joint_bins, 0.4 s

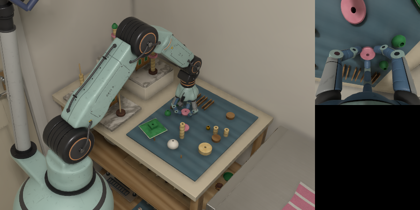R joints 0 39 92 0 42 -84, 530 4 23, 0 0 -100, 9 100 0, 36, tips 0 -24 146, 22 13 146, -24 14 146. Torso joints 279. Base. Camera -419 -787 1180, 52 53 -67, 71 -70 0

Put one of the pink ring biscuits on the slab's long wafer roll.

126 125 130 128 129 130 37 128 128 128 128 128 128 128 128 128 128 128 128 128
